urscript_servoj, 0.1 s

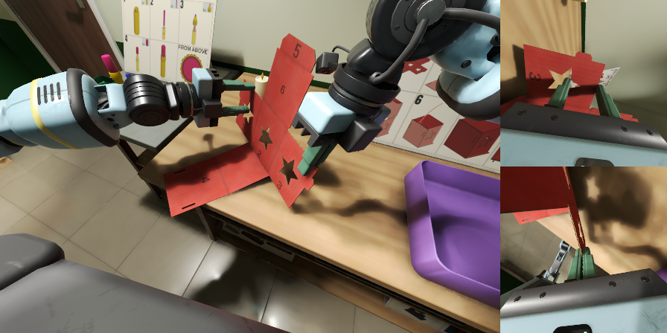R joints 137 24 -81 104 -70 89 -135, 449 -27 905, -11 20 -97, 60 -77 -23, 2. L joints 117 58 -85 113 61 -14 112, 622 127 909, 63 -74 -22, 11 -20 97, 48. Torso joints 251. Base. Head 14 51. Camera 234 19 1146, 61 16 -77, 25 -97 0
servoj([2.3858, 0.4273, -1.4211, 1.8238, -1.2178, 1.5562, -2.3630]) # right
rq_move(251) # right
servoj([2.0505, 1.0061, -1.4780, 1.9749, 1.0700, -0.2409, 1.9497]) # left
rq_move(143) # left
set_torso([0.251])
set_base([0.000, 0.000, 0.0000])
set_head([0.2488, 0.8840])

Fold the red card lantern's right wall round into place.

rq_move(255) # right
servoj([2.0423, 1.0063, -1.4704, 1.9763, 1.0553, -0.2405, 1.9525]) # left
rq_move(109) # left
